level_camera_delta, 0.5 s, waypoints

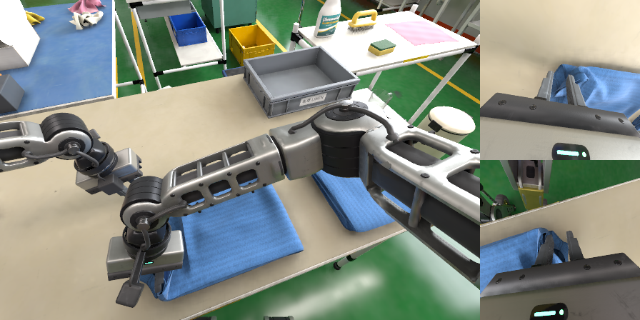R -174 474 62, -21 90 -37, -93 -31 -22, 26. L -251 471 262, 16 99 5, 93 -17 32, 26. Base. Head 0 53. Camera 519, 0 80 60, 100 0 0

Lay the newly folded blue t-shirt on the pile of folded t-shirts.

R500470500500500500500 L495470500497500508500 B500500500
